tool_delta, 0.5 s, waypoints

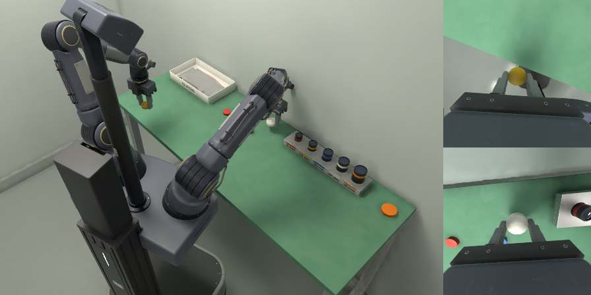R 191 1098 1224, 0 100 0, 66 0 -75, 46. L -339 1020 1253, 0 100 1, 86 1 -51, 38. Base. Camera 2002, -2 72 70, 100 2 0

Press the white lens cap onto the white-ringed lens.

R502550449501501499490 L500500500499499500490 B500500500
